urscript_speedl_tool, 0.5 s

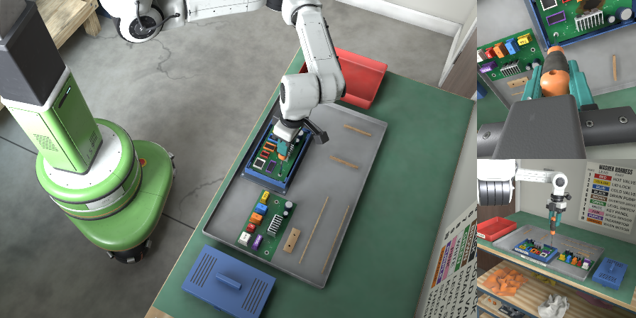R 120 987 624, -2 100 2, 56 0 83, 31. Base. Camera 1187, -1 86 51, 100 1 0

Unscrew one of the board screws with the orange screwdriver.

speedl(in_tool([0.007, 0.012, 0.000, 0.07, -0.01, -2.00]), a=5)
rq_move(255)
set_base([0.000, 0.000, 0.000])
